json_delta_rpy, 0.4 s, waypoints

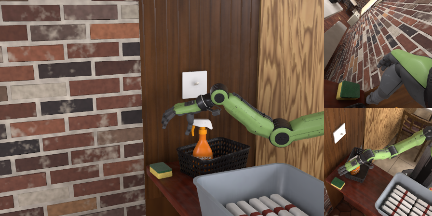R 710 -512 205, 20 -40 -90, 90 -30 33, 80, tips 15 -1 125, 21 94 126, 4 94 126, -12 95 121. Camera 1219 773 600, -32 -92 -22, -94 34 -2

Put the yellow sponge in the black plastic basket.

{"arm": {"position": {"x": 24.5, "y": -20.2, "z": -30.5}, "rotation": {"roll": -16.3, "pitch": 14.6, "yaw": 13.6}, "grip": 0.84, "thumb": {"thumb_x": 0.1, "thumb_y": 0.1, "thumb_z": 0.0}, "index": {"index_x": 0.1, "index_y": 0.2, "index_z": 0.0}, "middle": {"middle_x": 0.0, "middle_y": 0.2, "middle_z": 0.0}, "ring": {"ring_x": 0.3, "ring_y": -0.7, "ring_z": -0.1}}}
